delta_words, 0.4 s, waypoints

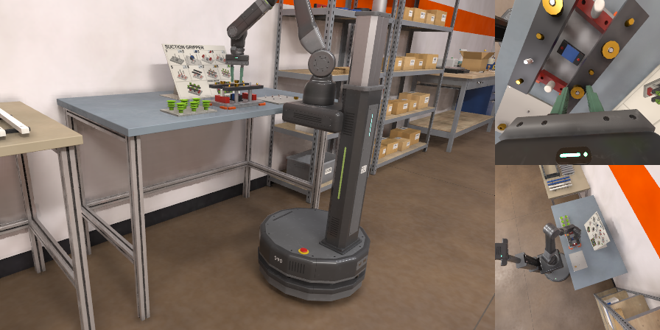R -46 191 1833, 0 100 0, -99 0 11, 33. Base. Camera 1153, 1 33 94, 100 -5 0

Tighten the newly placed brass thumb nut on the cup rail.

R near 1 ccw 51 B500500500
